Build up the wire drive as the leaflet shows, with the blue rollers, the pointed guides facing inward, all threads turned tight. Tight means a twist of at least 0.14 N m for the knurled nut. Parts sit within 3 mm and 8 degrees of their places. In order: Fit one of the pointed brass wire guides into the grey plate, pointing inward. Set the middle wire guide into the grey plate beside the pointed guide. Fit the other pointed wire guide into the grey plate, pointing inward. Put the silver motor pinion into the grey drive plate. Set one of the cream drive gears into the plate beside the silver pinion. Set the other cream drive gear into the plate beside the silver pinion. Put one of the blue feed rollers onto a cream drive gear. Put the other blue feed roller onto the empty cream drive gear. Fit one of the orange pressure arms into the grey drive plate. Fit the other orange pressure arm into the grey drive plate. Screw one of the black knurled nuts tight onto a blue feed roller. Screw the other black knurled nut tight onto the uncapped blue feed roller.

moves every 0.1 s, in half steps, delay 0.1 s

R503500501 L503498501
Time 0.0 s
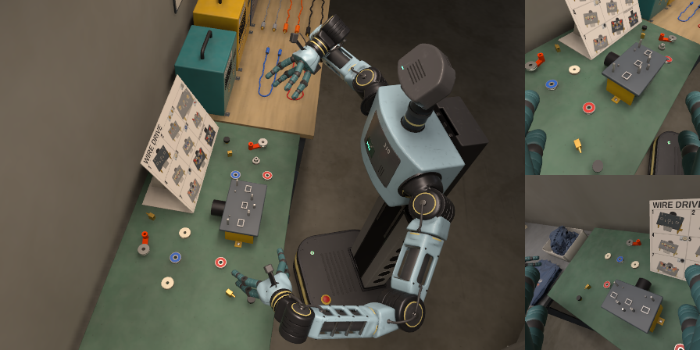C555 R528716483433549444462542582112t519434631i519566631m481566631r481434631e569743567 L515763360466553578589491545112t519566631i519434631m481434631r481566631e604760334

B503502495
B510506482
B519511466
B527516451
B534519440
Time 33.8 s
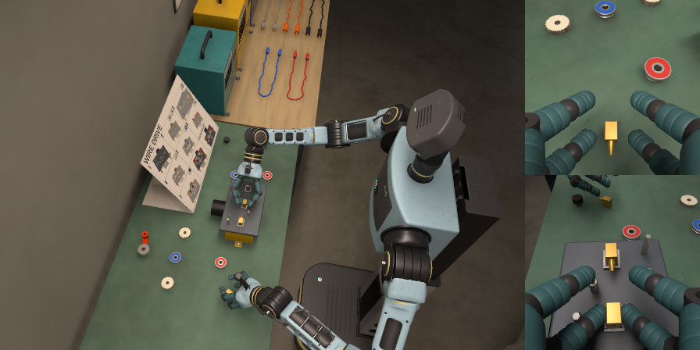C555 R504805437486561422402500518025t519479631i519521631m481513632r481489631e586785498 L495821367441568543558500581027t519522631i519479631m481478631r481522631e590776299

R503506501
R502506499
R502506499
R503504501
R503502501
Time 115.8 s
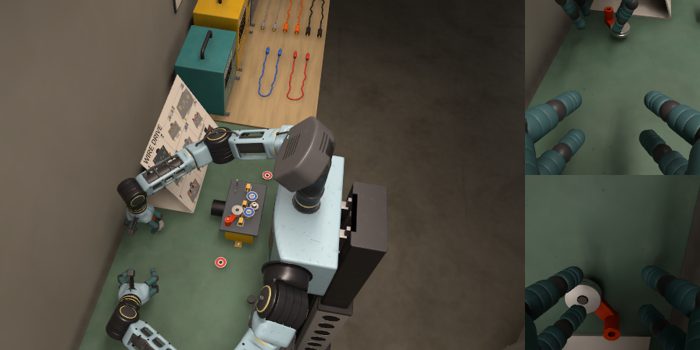C555 R421824425501600507401500517045t518469631i519531631m481530631r481469631e485760462 L427815372498561579600500503049t519533631i519468631m481468631r481532631e493780287

R504500538
hold
hold
hold
hold
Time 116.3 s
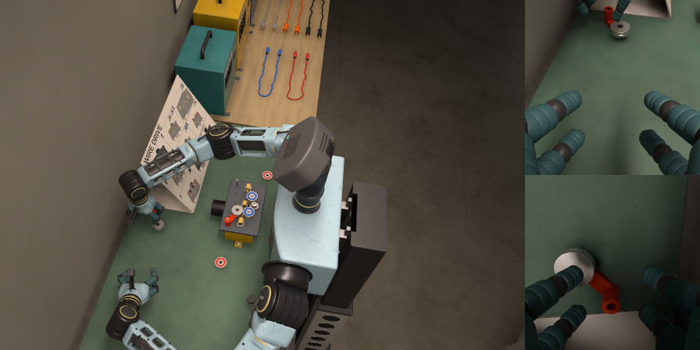C555 R421824431502599510403500524045t518469631i519531631m481530631r481469631e486760464 L427815372498561579600500503049t519533631i519468631m481468631r481532631e493780287

R502506505500508500500
R503512507500516500500
R502520510500524500500
R502524510500526500500
R502530510500520500500
R502530508500514500500
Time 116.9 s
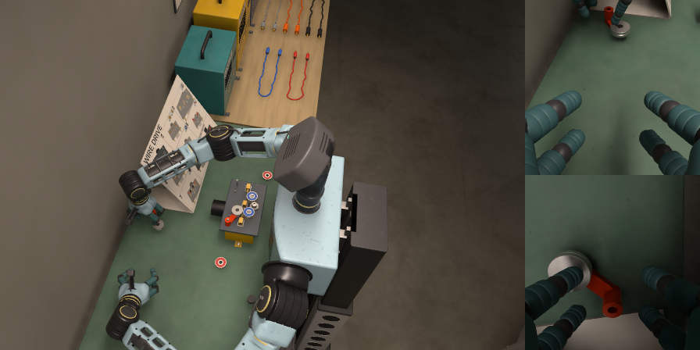C555 R421827432504599510406500535045t518469631i519531631m481530631r481469631e486761463 L427815372498561579600500503049t519533631i519468631m481468631r481532631e493780287

R502524505
hold
Rt500499502
Rt500498502
hold
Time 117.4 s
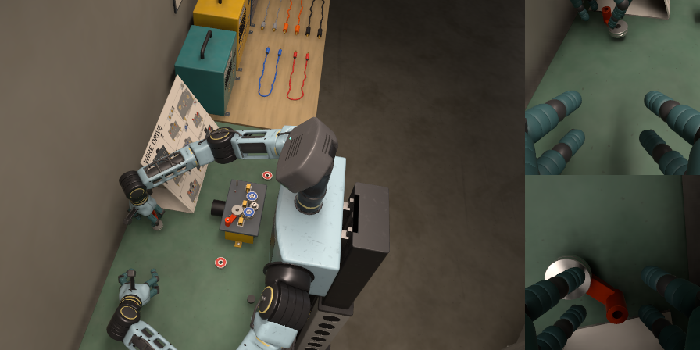C555 R421828432505600507409502540044t518471630i519531631m481530631r481469631e486762461 L427815371498561579600500503049t519533631i519468631m481468631r481532631e493780287

Rt501498502
R502508505
R503486503503500501500t501497503
R504474500501492502500e498486514
R507468497501478502500
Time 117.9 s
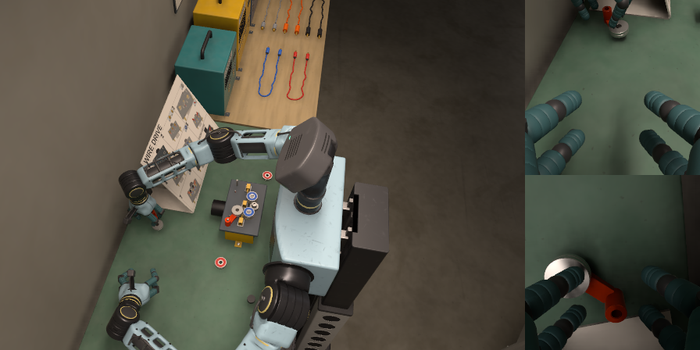C555 R421828432506600508409502541045t519470631i519531631m481530631r481469631e486762462 L427815371498561579600500503049t519533631i519468631m481468631r481532631e493780287

R511472495501464502500
R513480494501456502500t500501499
R513490494501454502500t500502498
R512496497500454500500
R510498498500454500500
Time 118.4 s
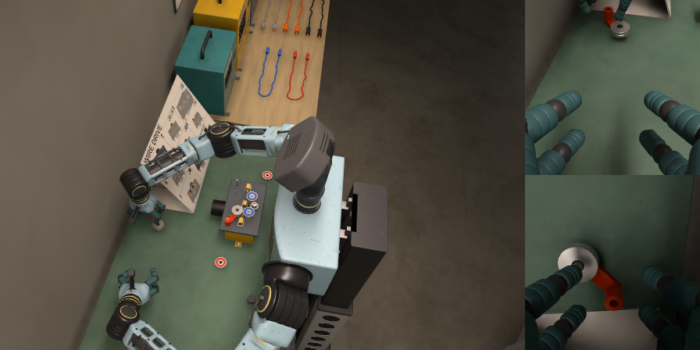C555 R422823431502600509402501519046t519469632i519531631m481530631r481469631e486760466 L427815371498561579600500503049t519533631i519468631m481468631r481532631e493780287

R511500499500454500500
R511500499501454502500
R513500499501454502500
R513500499501454502500
R511500499500454500500
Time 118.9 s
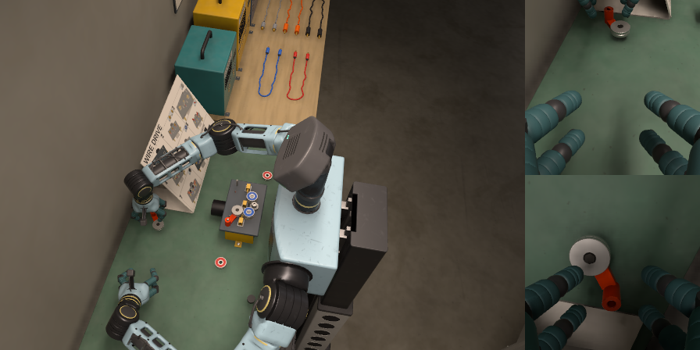C555 R424823431499600510401500486045t519470631i519531631m481530631r481469631e487760469 L427815372498561579600500503049t519533631i519468631m481468631r481532631e493780287

R510500502500454500500
R510500502500454500500e504492514
R510500502500462500500
R507500501500476500500
R505500502500488500500
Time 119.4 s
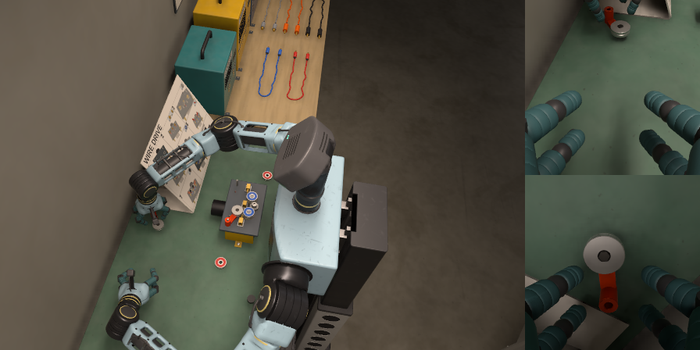C555 R425824431495599509411500455045t519470631i519531631m481530631r481469631e489759472 L427815372498561579600500503049t519533631i519468631m481468631r481532631e493780287

hold
hold
hold
R502514505500502500500
R502530510
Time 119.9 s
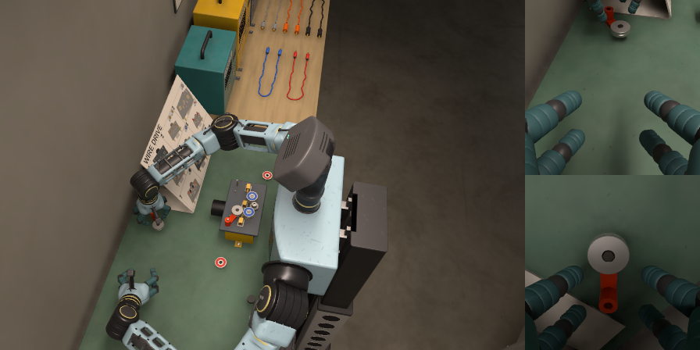C555 R426824431495599509413500451045t519470631i519531631m481530631r481469631e489759473 L427815372498561579600500503049t519533631i519468631m481468631r481532631e493780287

R501540511503502501500
R502538510501502502500
R502526505
hold
hold
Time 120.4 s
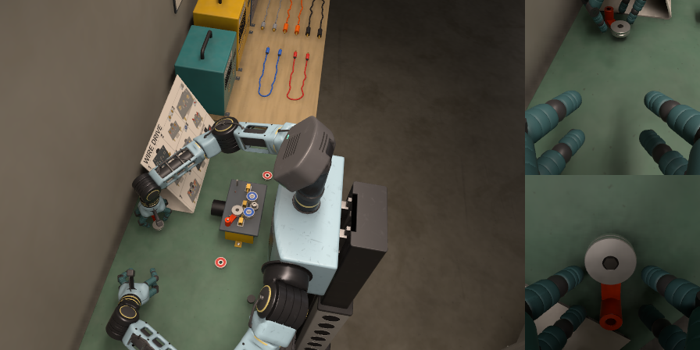C555 R425831433495599509412500452045t519470631i519531631m481530631r481469631e490761472 L427815372498561579600500503049t519533631i519468631m481468631r481532631e493780287

hold
hold
Rt500508500i500492500m500492500r500508500
Rt500509500i500490500m500490501r500510501
Ri500492500m500484496r500516496
Rt499505500m500484495r500516495
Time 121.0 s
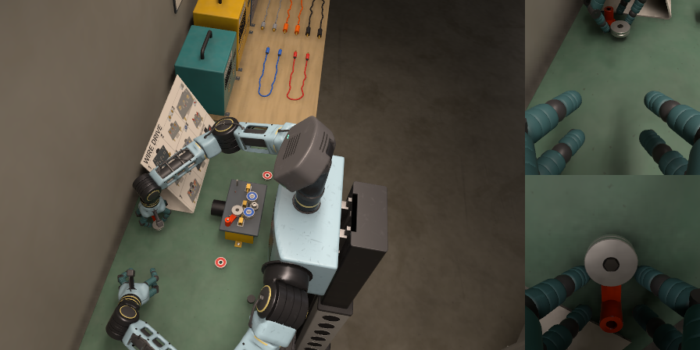C555 R425831433495599509412500452031t519476631i519524631m481523631r481476632e490762472 L427815372498561579600500503049t519533631i519468631m481468631r481532631e493780287

Rt499505500i500496500m500484495r500516495
Rt499507500i500494500m500485494r500515494
Rt499507499i500492498m500485493r500515493
Rt500507498i500490497
Ri500488497r500514494
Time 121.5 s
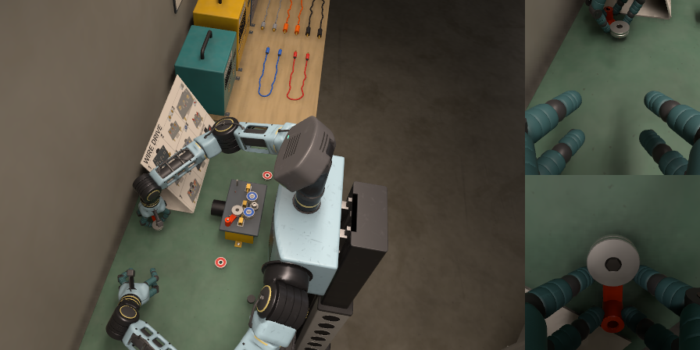C555 R426831433495599509412500452028t518479632i519523632m481514629r481486629e490762472 L427815372498561579600500503049t519533631i519468631m481468631r481532631e493780287

Rt502506497i500487496
hold
hold
hold
R519484498 L519498498
R538468496 L538498496
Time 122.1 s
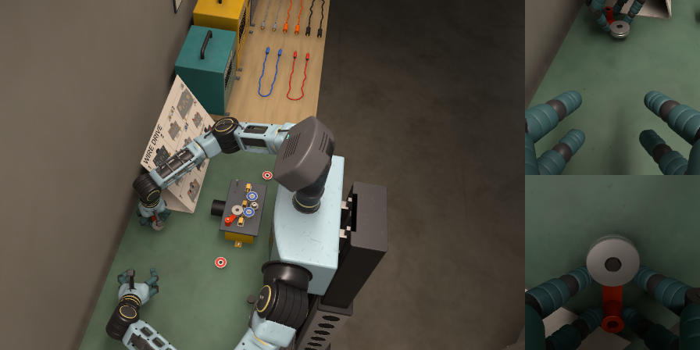C555 R425831433495599509412500452027t519479631i519522631m481514628r481486629e490762472 L427815372498561579600500503049t519533631i519468631m481468631r481532631e493780287

R564454491 L560498492
R586446487 L572498489
R603442484e529484553 L570500490
R610438485 L558500491
R608432486501500497500 L537500494
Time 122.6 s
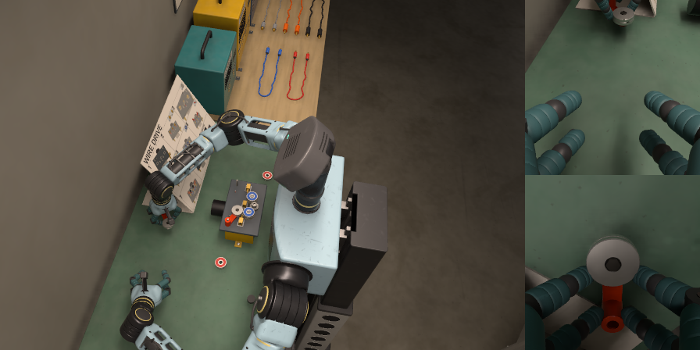C555 R438823430494599509412499452027t519479631i519522631m481514628r481486629e494760481 L437815370497561579600500503049t519533631i519468631m481468631r481532631e500778280

R603426486
R593416486
R580406488
R548398494 L503498501
R515400500
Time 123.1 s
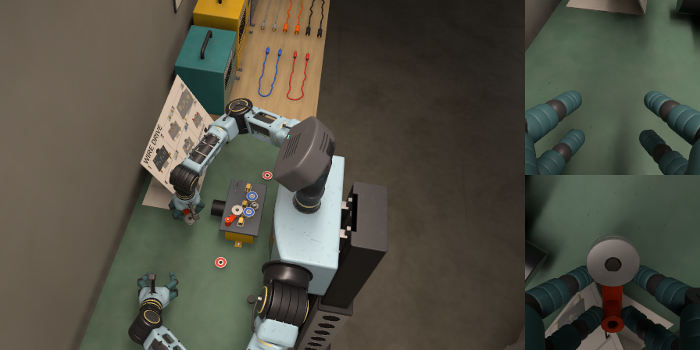C555 R457807428494599509412499452027t519479631i519522631m481514628r481486629e499756489 L442815369498561579600500503049t519533631i519468631m481468631r481532631e503777278

R482422504
R468448506
R471472504
hold
hold
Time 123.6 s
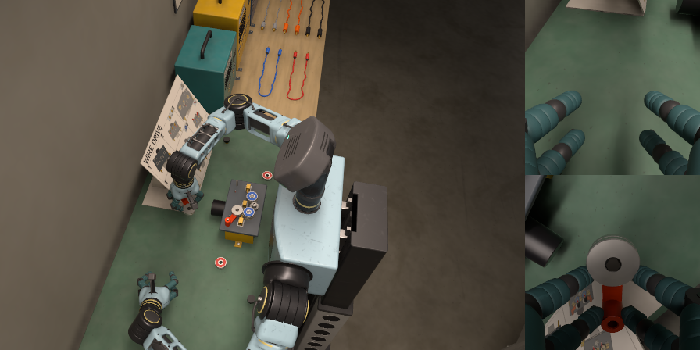C555 R455793428495599510412500452027t519479631i519522631m481514628r481486629e496750488 L442815369498561579600500503049t519533631i519468631m481468631r481532631e503777278

hold
hold
hold
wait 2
L503498503
hold
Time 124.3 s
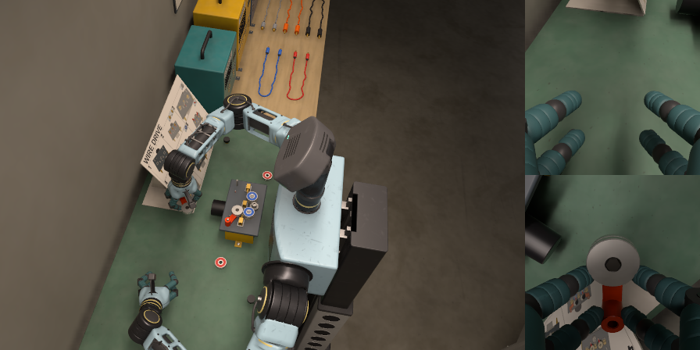C555 R455793428495599510412500452027t519479631i519522631m481514628r481486629e496750488 L442815369498561579600500503049t519533631i519468631m481468631r481532631e503777278

hold
hold
hold
B498499501
B494494504
L503500501 B487488508
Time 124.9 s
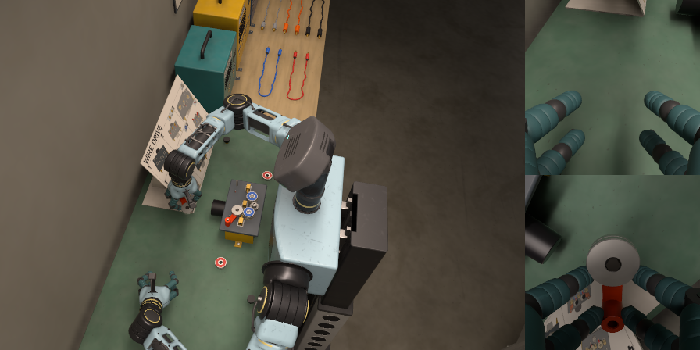C555 R455793428495599510412500452027t519479631i519522631m481514628r481486629e497750488 L442815370498561579600500503049t519533631i519468631m481468631r481532631e503777278

B480482513
B473476517
B467470521
B462465525
B457460528
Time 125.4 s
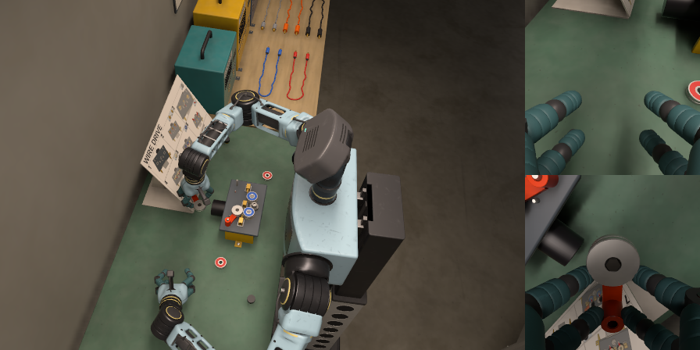C555 R466793431494599509415500447027t519479631i519522631m481514628r481486629e504750494 L456815372494561579600500508049t519533631i519468631m481468631r481532631e522777284

B454457530
B452455531
B450453532
B449452533
B449452534
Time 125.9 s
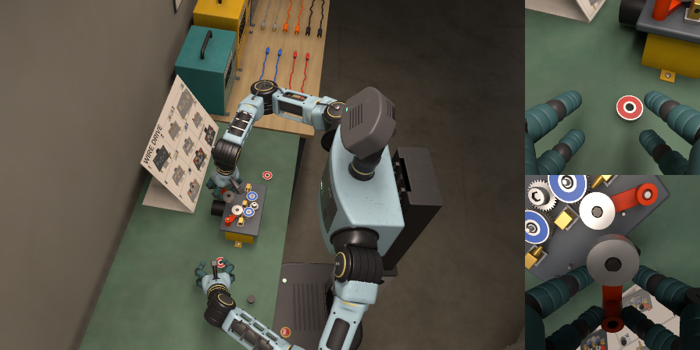C555 R489793441493599509421500438027t519479631i519522631m481514628r481486629e519750507 L485815381485561578598500519049t519533631i519468631m481468631r481532631e560777301

B450454533
B452456531
B455458529
B459462526
B464467523
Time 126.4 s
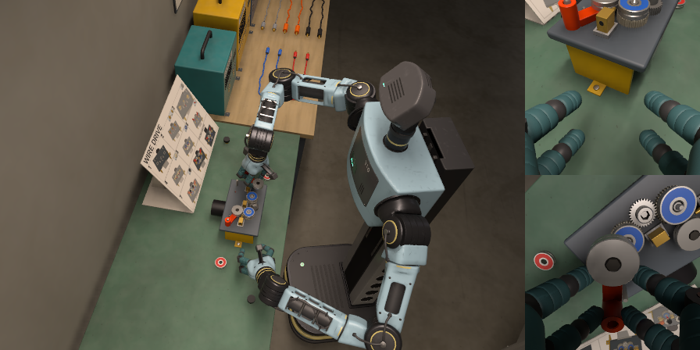C555 R511792454492599508429500429027t519479631i519522631m481514628r481486629e534750523 L515815394475561575595500531049t519533631i519468631m481468631r481532631e599777324

B470472520
L501500497 B476478516
B482484511
B489490507
hold
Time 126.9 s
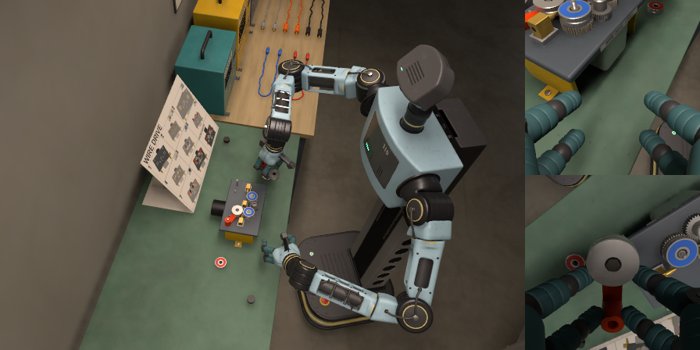C555 R523793463492599507434500425027t519479631i519522631m481514628r481486629e541750533 L531815404470561573593500537049t519533631i519468631m481468631r481532631e620777339

hold
hold
hold
hold
hold
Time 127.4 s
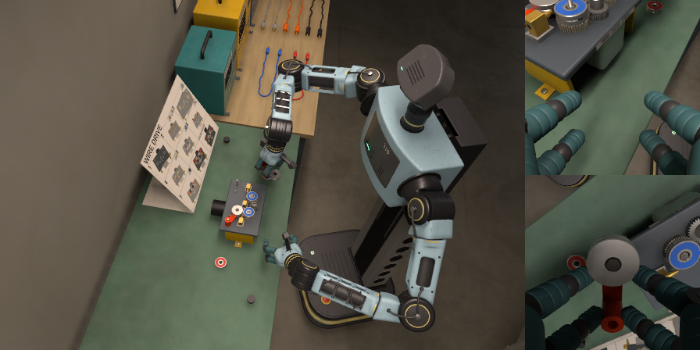C555 R524793463492599507435500424027t519479631i519522631m481514628r481486629e542750534 L532816404470561573593500538049t519533631i519468631m481468631r481532631e621777340

hold
hold
hold
hold
hold
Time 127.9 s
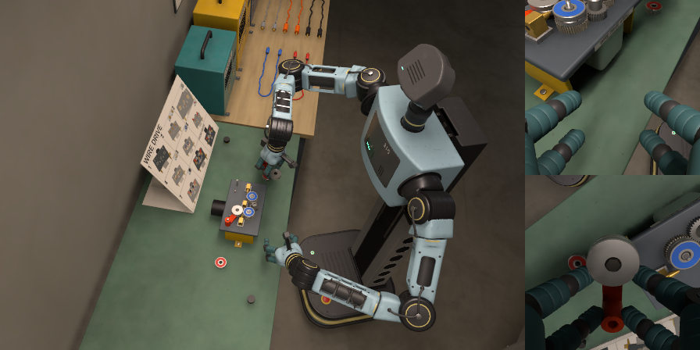C555 R524793463492599507435500424027t519479631i519522631m481514628r481486629e542750534 L532815404470561573593500538049t519533631i519468631m481468631r481532631e621777340

R490498498500508500500e495488494
R476498491500516500500e490478487
R458498484500528500500e486480474
R444498479500536500500e485484467
R436498476498542501500e485494458
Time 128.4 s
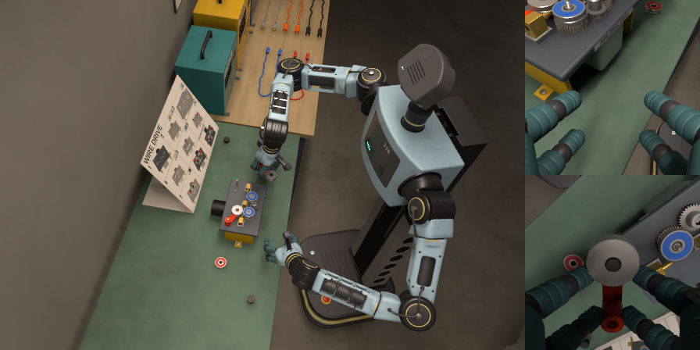C555 R519793462493599508427501431027t519479631i519522631m481514628r481486629e540748532 L532815404470561573593500538049t519533631i519468631m481468631r481532631e621777340

R434500475498544501500
R432504476499544503500
R433508478499544503500
R438516480499542503500
R446524483499538503500
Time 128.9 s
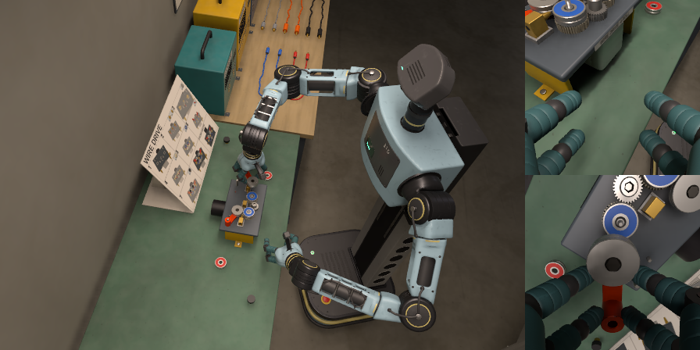C555 R505794456496599510410501456027t519479631i519522631m481514628r481486629e537747522 L532815404470561573593500538049t519533631i519468631m481468631r481532631e621777340

R462532489499528503500
R477536493499518503500
R490526498
hold
hold
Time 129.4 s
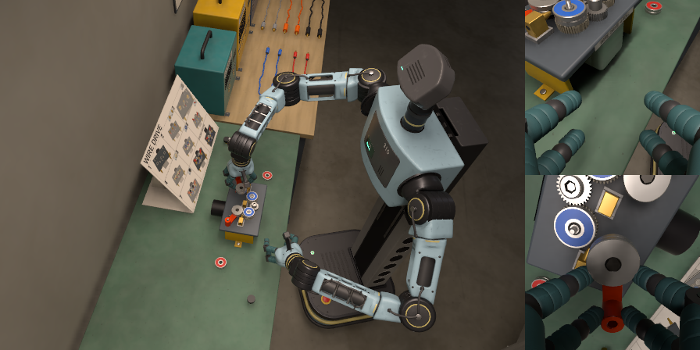C555 R499800454497599510404500472027t519479631i519522631m481514628r481486629e537749516 L532815404470561573593500538049t519533631i519468631m481468631r481532631e621777339

hold
hold
R501506502
R499512503
R499518503500498500500
R501520502
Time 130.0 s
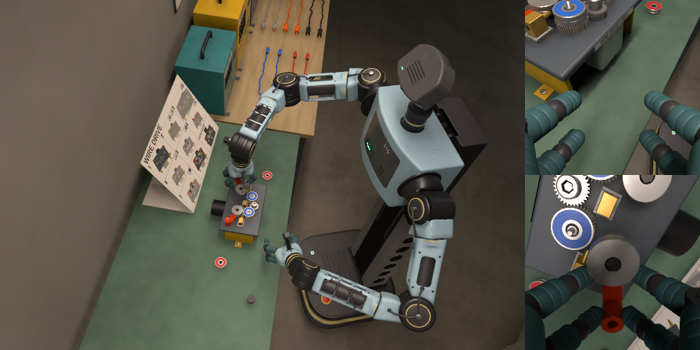C555 R498802454496599510404499472027t519479631i519522631m481514628r481486629e537750516 L532815404470561573593500538049t519533631i519468631m481468631r481532631e621777340

R501522502
R503522501
hold
hold
hold
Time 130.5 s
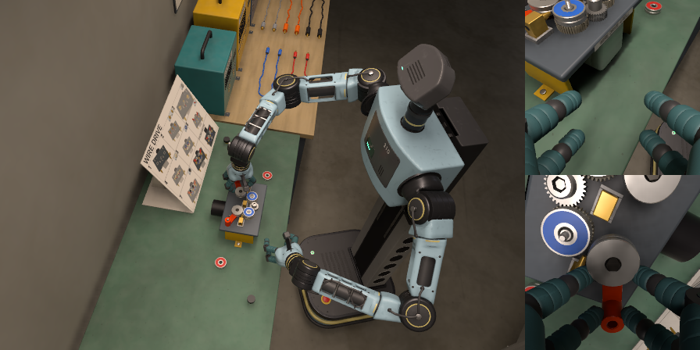C555 R498806454496599510404500471027t519479631i519522631m481514628r481486629e537752516 L532815404470561573593500538049t519533631i519468631m481468631r481532631e621777340

hold
Rt500490500i500509500
Rt500473501i500517502
Rt500469500i500517501
Rt500469497i500517500
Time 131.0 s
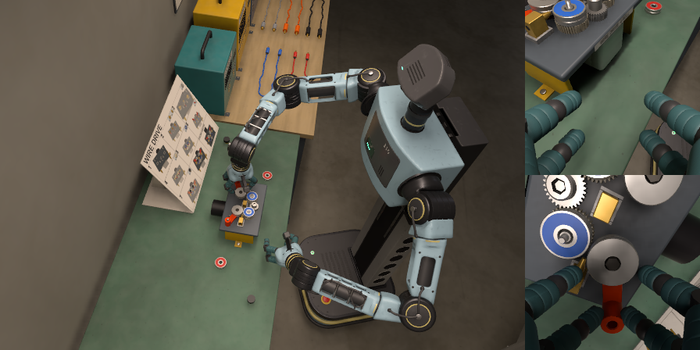C555 R498806454496599510404500471062t519456632i519535633m481514628r481486629e538752516 L532815404470561573593500538049t519533631i519468631m481468631r481532631e621777340

Rt500482497i500517499
Rt500496500i500515499
Rt500505501i500511499
hold
hold
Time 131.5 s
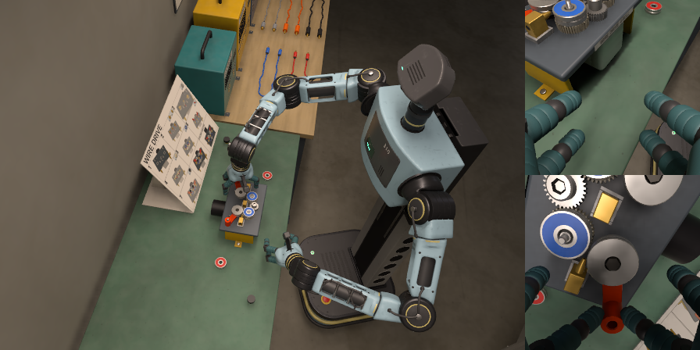C555 R498806454496599510404500471092t519444631i519553632m481514628r481486629e538752516 L532815404470561573593500538049t519533631i519468631m481468631r481532631e621777340

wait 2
R502504504
R501510506500502500500
R501514506
R500516504
R502516504
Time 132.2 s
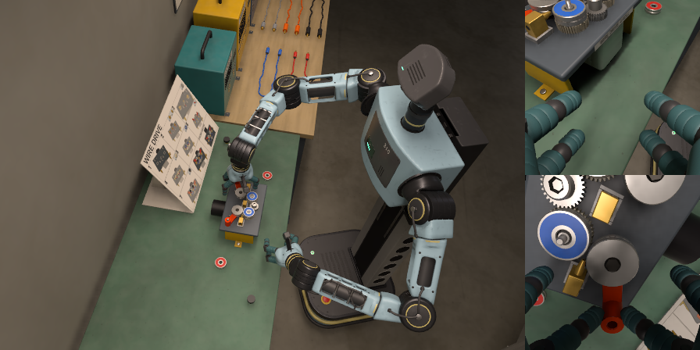C555 R498807454497599510404500471092t519446631i519554631m481514628r481486629e538753516 L532815404470561573593500538049t519533631i519468631m481468631r481532631e621777340

R502514504
R502510504
hold
hold
hold
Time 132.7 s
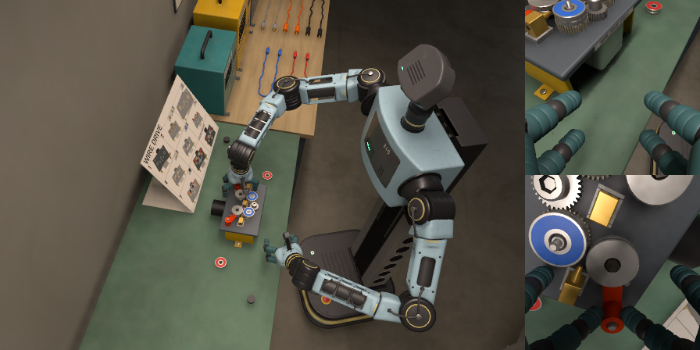C555 R498810454497599510404500472092t519446631i519554631m481514628r481486629e538754516 L532815404470561573593500538049t519533631i519468631m481468631r481532631e621777340

Rt500501501m500508499r500491499
Rm500506498r500493498
Rm500506498
Rm500509500r500493500
R503500501m500505503r500496503
Rt500499500m500501503r500500503
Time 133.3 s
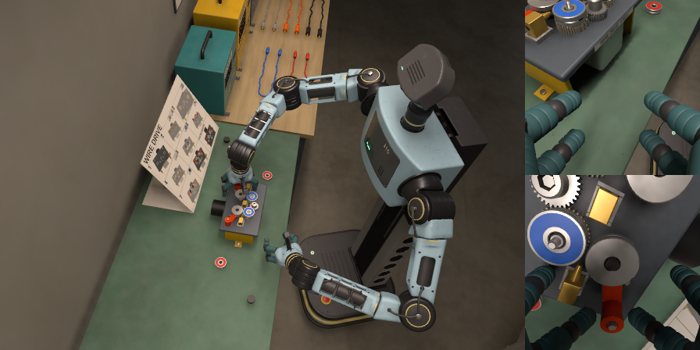C555 R498810455497599510404500472091t519447632i519554631m481522627r481477627e538754516 L532815404470561573593500538049t519533631i519468631m481468631r481532631e621777340

hold
Rm500499503r500501502
Rm500500502
Rr500500501
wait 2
R498498521499492498500 L497498493495494498500t500495500i500505500m500505500r500495500
R494498540497482499500 L492500482487486495500
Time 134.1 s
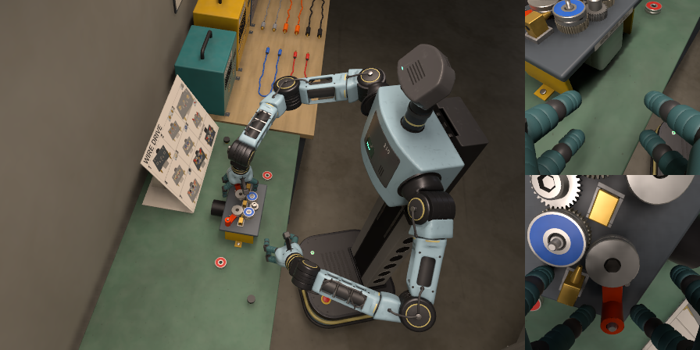C555 R498810455497599510404500471092t519446632i519554631m481523631r481477631e538754516 L532815404470561573593500538049t519533631i519468631m481468631r481531631e621777340

R491500566497470499500e506490557 L484502470478478490500t500495500i500505500m500505500r500495500
R487504583496462500500 L481504463474472486500t500495500i500505500m500505500r500494500
R484506595497458497500 L477504455470470483500t500495500i500505500m500505500
R484506600497456497500 L476506452470468483500t500496499i500505499m500506499r500494499
R482508601497456497500 L473506451469466481500t500490497i500515496m500516495r500485495
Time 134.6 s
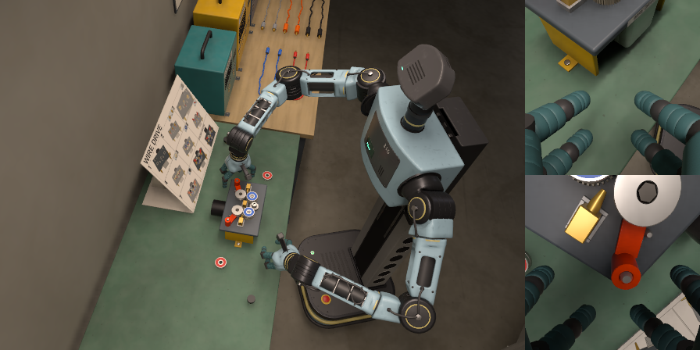C555 R495811471496600507415500448092t519446632i519554631m481523631r481477631e541752530 L528817395465576555584499554032t519524631i519476631m481477631r481523631e619774337

R482508601497456497500 L472508449471466480500t500499500i500501500m500501500r500500499
R482508601497454497500 L472508449472466478500m500497501r500504501
R482508601498454496500 L473508446472466478500r500507502
R482510601498454496500 L473508446473466475500
R482512601498454496500 L471510447475466474500t500501500
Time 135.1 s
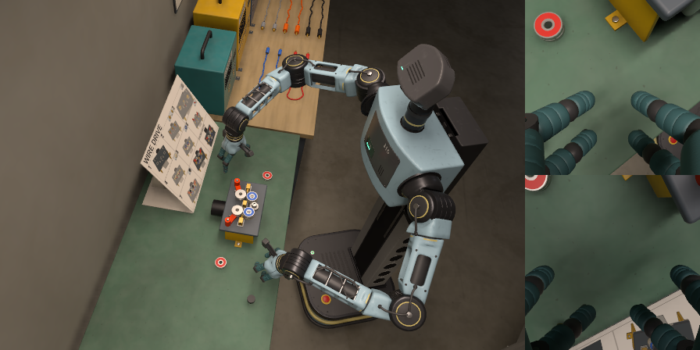C555 R491813489496600503434500425092t519446632i519554631m481523631r481477631e546752542 L522819385467588533570499571028t519522631i519478631m481478631r481522631e613773338

R480512601498456496500e525486541 L471510447477466473500
R480512601498456496500 L472510444476466471500
R480514601498454496500 L472510444478468471500
R480516600498454496500 L472510444480468470500
R480522597499454498500 L472510444481468469500
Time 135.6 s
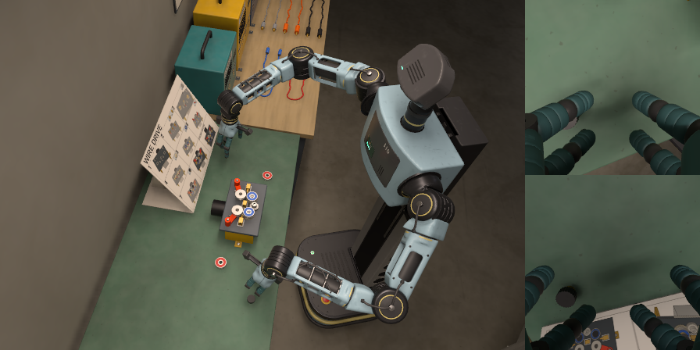C555 R487816509499600500461500408092t519446632i519554631m481523631r481477631e551749550 L516821373481597512552499586030t519523631i519477631m481477631r481523631e601773342

R482526592499458498500 L475508445484468470500
R487534572499468498500 L481506454488472473500
R491536552502480499500 L485504463491478480500
R495526528502490499500 L492502477
L497500488496494495500
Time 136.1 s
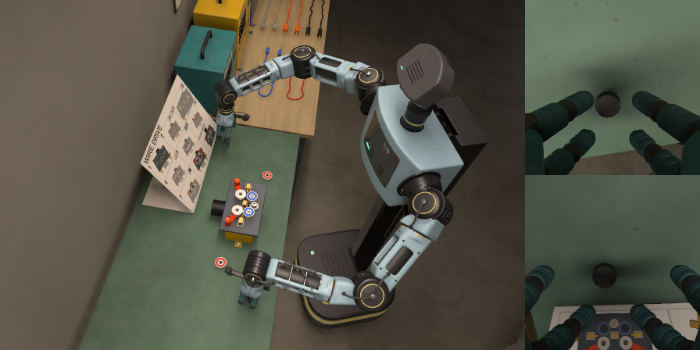C555 R483823526501600500484500401092t519446632i519554631m481523631r481477631e553751553 L512823363499600501533499594030t519523631i519477631m481477631r481523631e588770349

hold
hold
L503500501
L503500501
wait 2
R503498497 L504500498
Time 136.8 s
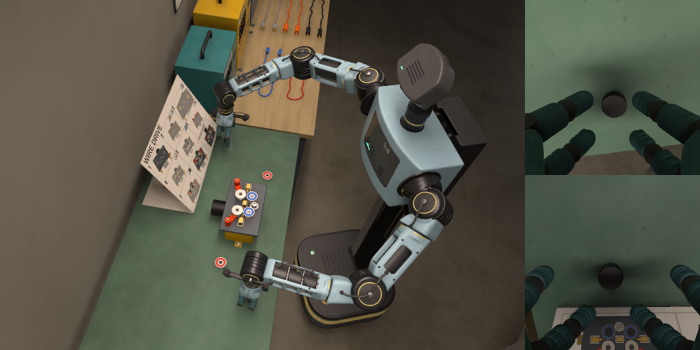C555 R483823526501600500485500401092t519446632i519554631m481523631r481477631e553751552 L512823362500600500532500595030t519523631i519477631m481477631r481523631e588770350

hold
hold
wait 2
R503506501t500510500i500489500r500499500
R504512500
R504516500t500510499i500489499
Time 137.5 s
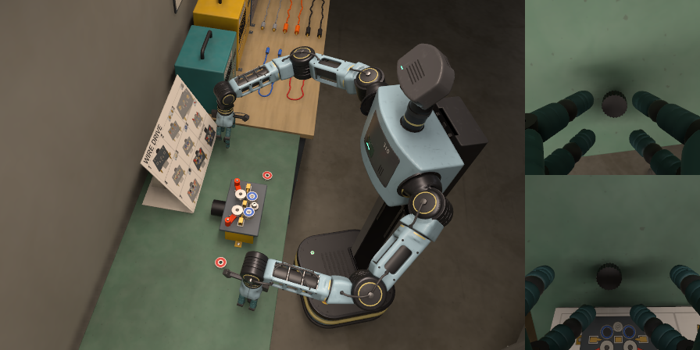C555 R483824526501600500485500401082t519451632i519550632m481523631r481477631e553751552 L512824362500600500532500595030t519523631i519477631m481477631r481523631e588770350

R504518500499500503500t500510499i500490499
R504518500t500511500i500489500
R504520500t500512500i500488500
R504518500t500512500i500488500
R503516501t500511500i500488500
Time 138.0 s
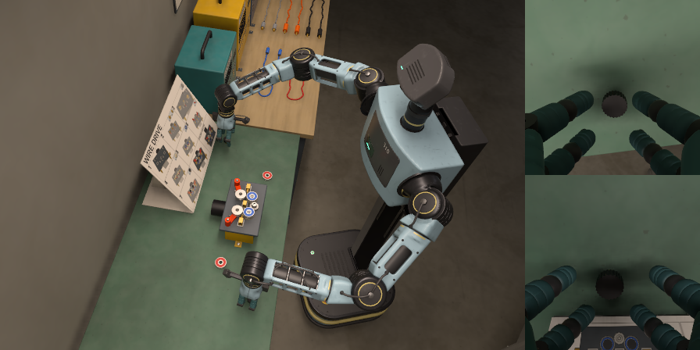C555 R483828526500600500485500401053t519466631i519535631m481523631r481477631e553753552 L512823362500600500532500595030t519523631i519477631m481477631r481523631e588770350

R503514501t500506499i500490498m500490497r500511497
R503512501t500504500i500496500m500501500r500501500
R504512500t500507499i500490498m500491498r500509498
R504512500t500514495i500480493m500483493r500517493
Rt500499501i500501501m500504501r500495501
